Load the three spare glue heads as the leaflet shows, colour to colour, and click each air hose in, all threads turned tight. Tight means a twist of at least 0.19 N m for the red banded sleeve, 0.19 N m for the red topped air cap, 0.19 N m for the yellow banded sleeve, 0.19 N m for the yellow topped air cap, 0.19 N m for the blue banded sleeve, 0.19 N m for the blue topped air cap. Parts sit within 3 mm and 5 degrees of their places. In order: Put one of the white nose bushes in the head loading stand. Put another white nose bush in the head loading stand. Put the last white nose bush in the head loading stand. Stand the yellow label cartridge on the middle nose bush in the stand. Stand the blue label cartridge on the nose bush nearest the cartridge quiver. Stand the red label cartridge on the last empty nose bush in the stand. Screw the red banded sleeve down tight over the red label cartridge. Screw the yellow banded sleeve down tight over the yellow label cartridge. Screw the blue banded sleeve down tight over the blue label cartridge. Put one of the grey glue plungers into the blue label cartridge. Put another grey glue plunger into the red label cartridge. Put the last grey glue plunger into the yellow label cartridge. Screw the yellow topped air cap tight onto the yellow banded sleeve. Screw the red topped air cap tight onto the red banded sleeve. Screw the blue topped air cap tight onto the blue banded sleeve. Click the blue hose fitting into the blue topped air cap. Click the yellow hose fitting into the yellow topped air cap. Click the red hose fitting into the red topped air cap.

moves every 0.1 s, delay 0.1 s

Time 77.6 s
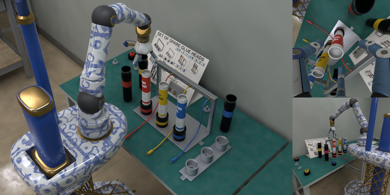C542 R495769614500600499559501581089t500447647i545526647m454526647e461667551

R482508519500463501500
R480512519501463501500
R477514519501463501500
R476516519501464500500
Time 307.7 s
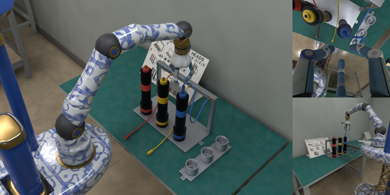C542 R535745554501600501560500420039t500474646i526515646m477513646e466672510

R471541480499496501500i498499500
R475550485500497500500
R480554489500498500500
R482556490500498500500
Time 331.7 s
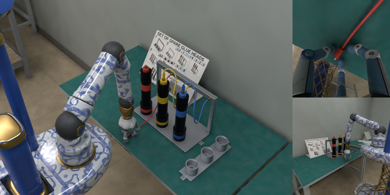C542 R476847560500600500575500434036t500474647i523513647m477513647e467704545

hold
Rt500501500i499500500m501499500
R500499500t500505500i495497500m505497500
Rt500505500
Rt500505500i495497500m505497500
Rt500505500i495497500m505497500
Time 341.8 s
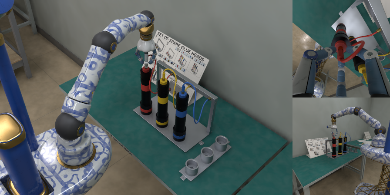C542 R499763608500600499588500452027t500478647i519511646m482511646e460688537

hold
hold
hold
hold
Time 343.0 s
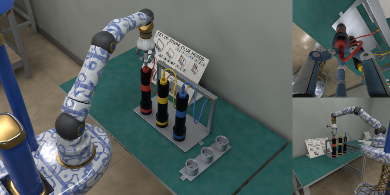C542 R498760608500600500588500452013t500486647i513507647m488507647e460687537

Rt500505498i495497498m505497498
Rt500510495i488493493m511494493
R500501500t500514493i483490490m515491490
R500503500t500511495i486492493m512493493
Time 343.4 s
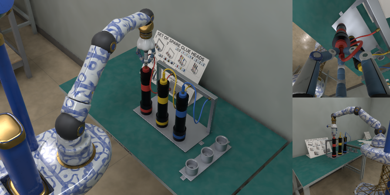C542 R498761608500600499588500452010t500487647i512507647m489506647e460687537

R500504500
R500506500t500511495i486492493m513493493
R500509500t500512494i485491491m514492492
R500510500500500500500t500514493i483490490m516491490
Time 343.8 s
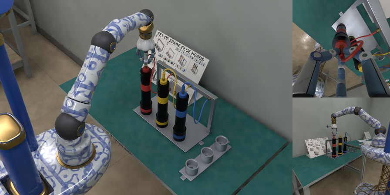C542 R498761608500600500588500452009t500488647i512507647m490506646e460687537

R501512500
R501514500
R501516500i483490490
R501518500
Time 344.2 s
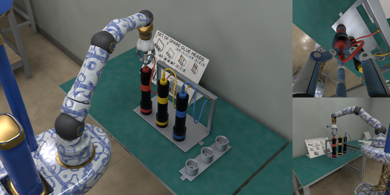C542 R498762608500600501588500452008t500488646i511507646m490506646e460687537

R501499501
hold
hold
R501497500501500499500
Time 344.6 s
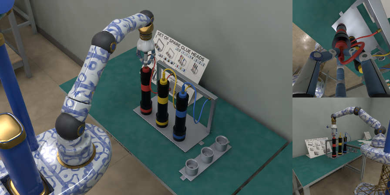C542 R498762608500600500588500452008t500488647i510508646m489504646e460687537

hold
hold
R501495500500500500500
R501493500
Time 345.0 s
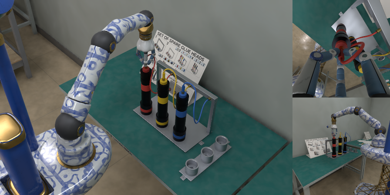C542 R498762608500600500588500452009t500488647i510508646m489504646e460687537

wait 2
Ri485489490
R501495500t500504496i495494494m507498495
Rt500484500i513505500m489509500
Rt500475500i526513500m476517501
R500494500t500471500i529515501m474518501
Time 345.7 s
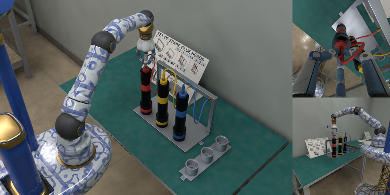C542 R498762608500600500588500452012t500485646i511508645m487505645e460687537

R500492500t500482500i525513500
R500484500i517509498m492505499
R499477500i506503499m498501500
R499469500i498499500
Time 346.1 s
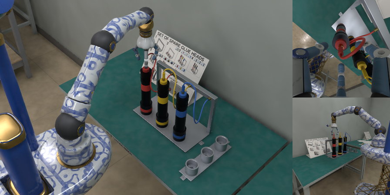C542 R498757608500600500588500452073t500457647i541524646m463522647e459686536

R498464498i494497501
R494465494i495497501
R488469489
R479477481
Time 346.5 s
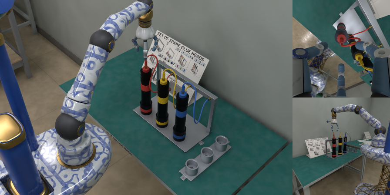C542 R497743607500600501588500452071t500457647i539522646m463522647e458684535

R472484474
R465490468
R463494467
R466497469
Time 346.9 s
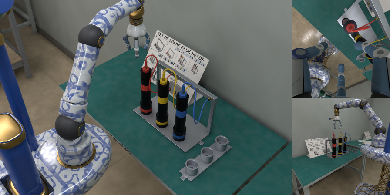C542 R486736597501600501588500452070t500457647i537522647m463522647e450671523

R472498474
R480498482
R487498489
R494500495
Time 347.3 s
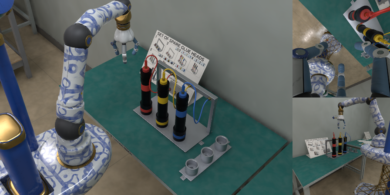C542 R474735585501600501588500452070t500457647i537522647m463522647e442663510

hold
hold
hold
R500499500
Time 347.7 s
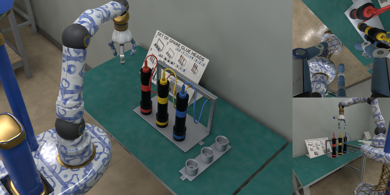C542 R473735584500600500588500452070t500457647i537522647m463522647e441663509

hold
hold
hold
hold
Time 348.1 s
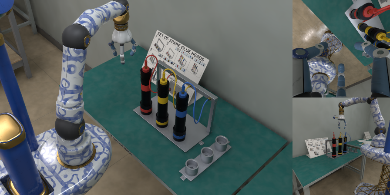C542 R473734584500600500588500452070t500457647i537522647m463522647e441663509

hold
hold
hold
hold
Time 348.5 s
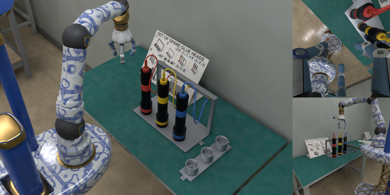C542 R473734584500600500588500452070t500457647i537522647m463522647e441663509

hold
hold
hold
hold
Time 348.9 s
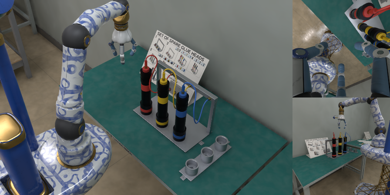C542 R473734584500600500588500452070t500457647i537522647m463522647e441663509

done
